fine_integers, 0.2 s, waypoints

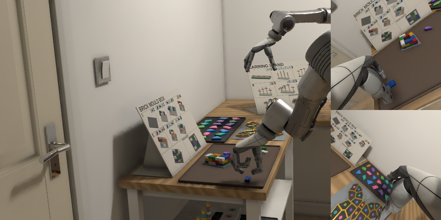R 526 -421 297, 0 0 -100, 100 0 0, 104, tips 9 -10 133, 25 112 135, 7 113 135, -11 113 131. L 557 258 31, 0 0 -100, -100 9 0, 11, tips 17 -31 122, 18 -70 124, 7 -47 80, -10 -44 71. Camera 469 1637 528, 24 -95 -19, -97 -23 -6
52598,-42091,29669,-22197,-22207,30,10370,876,-997,13307,2488,11226,13491,651,11269,13534,-1137,11309,13134,55712,25806,3104,21218,-23149,61,1133,1651,-3139,12233,1776,-7049,12380,701,-4736,8028,-1037,-4375,7098

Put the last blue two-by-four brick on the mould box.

52584,-42078,29682,-22195,-22196,32,10370,877,-993,13308,2491,11222,13493,654,11266,13535,-1140,11305,13136,55718,25577,1728,21222,-23145,81,1125,1642,-3128,12217,1756,-7084,12339,703,-4706,8006,-1036,-4383,7099
